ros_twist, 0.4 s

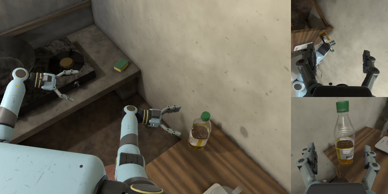R 542 -327 188, 11 -98 -18, -99 -10 -6, 104. L 602 156 282, 27 -86 -43, 85 1 52, 104. Camera -48 -262 1146, 59 9 -80, 15 -99 -1

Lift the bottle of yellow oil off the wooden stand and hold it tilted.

right_twist: {linear: {x: -0.009, y: 0.001, z: -0.100}, angular: {x: 0.00, y: 0.05, z: 0.00}}
right_gripper: {position: 0.104}
left_twist: {linear: {x: 0.001, y: 0.001, z: -0.068}, angular: {x: 0.00, y: -0.02, z: 0.00}}
left_gripper: {position: 0.104}
